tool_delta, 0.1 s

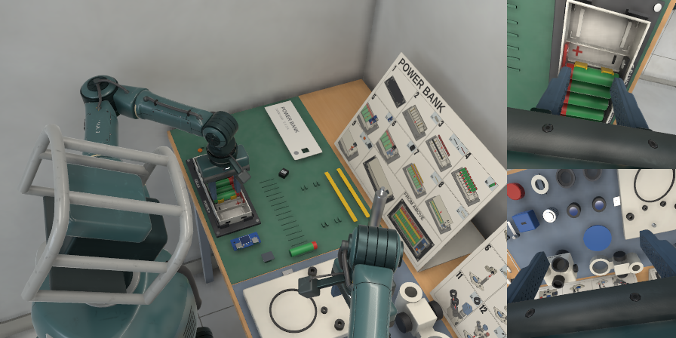R 153 855 415, 0 100 0, -36 0 93, 110. L -77 1080 864, 1 100 0, -93 1 -36, 49. Base. Camera 1125, -1 76 65, 100 1 0

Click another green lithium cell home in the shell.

R500500500 L500500509500500500500 B500500500
